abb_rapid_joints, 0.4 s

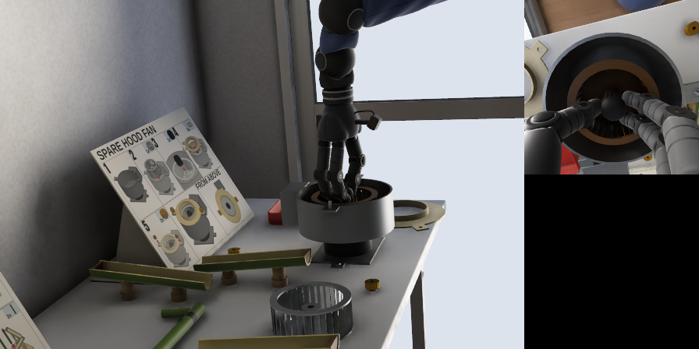R joints 123 43 -120 110 -77 20 69, 728 -281 925, 0 0 -100, 11 99 0, 23, tips 0 -23 175, 15 24 178, -15 22 177. Torso joints 539. Base. Camera 38 1237 1412, 48 -84 -26, -87 -48 -9
MoveAbsJ [122.8,43.5,-119.6,109.5,-76.6,19.7,68.5], vmax, fine, tool0;
g_MoveTo 23.2;
Set_thumb [0.0,-23.0,175.4];
Set_index [15.2,23.9,177.7];
Set_middle [-15.2,21.5,177.2];
Set_torso [539.0];
Set_base [0.0,0.0,0.0];

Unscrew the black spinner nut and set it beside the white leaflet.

MoveAbsJ [125.0,42.2,-123.3,109.4,-74.1,20.9,24.5], vmax, fine, tool0;
g_MoveTo 8.7;
Set_thumb [0.0,-6.9,169.3];
Set_index [15.2,7.0,172.5];
Set_middle [-15.2,7.7,172.4];
Set_torso [541.1];
